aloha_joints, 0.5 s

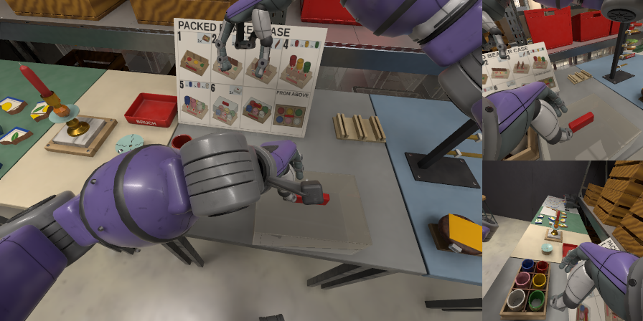R joints 107 38 -60 84 100 -81 -1, 541 -83 278, -28 14 -95, 60 80 -6, 57, tips 15 11 124, 24 82 125, 7 83 126, -10 40 66. L joints 74 14 -70 132 29 -89 77, 331 -143 157, -15 -39 -91, -91 42 -3, 32, tips 15 -23 124, 23 -70 125, 6 -70 125, -10 -40 66. Torso joints 426. Base. Head -10 54. Camera 160 -13 498, 58 -10 -81, -17 -98 0
[1.295, 0.245, -1.217, 2.312, 0.499, -1.551, 1.346, 0.33, 0.015, -0.023, 0.124, 0.023, -0.070, 0.125, 0.006, -0.070, 0.125, -0.010, -0.040, 0.066, 1.864, 0.656, -1.054, 1.471, 1.739, -1.409, -0.026, 0.59, 0.015, 0.011, 0.124, 0.024, 0.082, 0.125, 0.007, 0.083, 0.126, -0.010, 0.040, 0.066, 0.426, 0.000, 0.000, 0.000, -0.176, 0.943]

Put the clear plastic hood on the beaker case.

[1.256, 0.078, -1.299, 2.217, 0.325, -1.661, 1.505, 0.33, 0.015, -0.024, 0.124, 0.023, -0.070, 0.125, 0.006, -0.070, 0.125, -0.010, -0.041, 0.065, 1.863, 0.656, -1.055, 1.472, 1.738, -1.407, -0.025, 0.59, 0.015, 0.011, 0.124, 0.024, 0.082, 0.125, 0.007, 0.083, 0.126, -0.010, 0.040, 0.065, 0.426, 0.000, 0.000, 0.000, -0.176, 0.943]
